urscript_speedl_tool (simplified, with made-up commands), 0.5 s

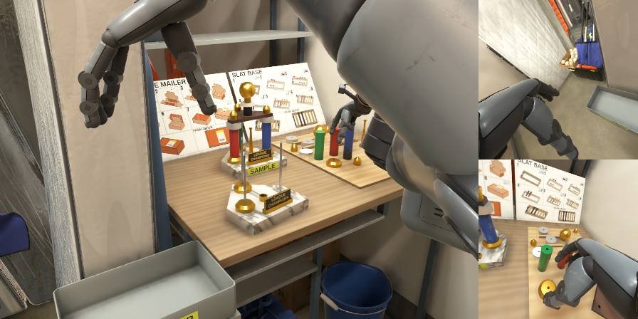R 310 393 1150, -33 94 -1, 7 4 100, 43, tips 17 6 123, 27 86 125, 6 44 75, -13 40 66. L -98 101 412, 1 100 1, 100 -1 6, 96, tips 17 13 122, 29 -106 123, 6 -107 125, -18 -107 121. Base. Camera 509, -1 38 93, 100 3 0

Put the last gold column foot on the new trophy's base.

right: speedl(in_tool([-0.036, 0.007, 0.091, -0.01, 0.00, 0.00]), a=5)
right: rq_move(142)
right: set_thumb([0.000, 0.000, 0.000])
right: set_index([0.000, 0.000, 0.000])
right: set_middle([0.000, 0.000, 0.000])
right: set_ring([0.000, 0.000, 0.000])
left: speedl(in_tool([0.000, 0.000, 0.000, 0.00, 0.00, 0.00]), a=5)
left: rq_move(0)
left: set_thumb([0.000, 0.000, 0.000])
left: set_index([0.000, 0.000, 0.000])
left: set_middle([0.000, 0.000, 0.000])
left: set_ring([0.000, 0.000, 0.000])
set_base([0.000, 0.000, 0.000])
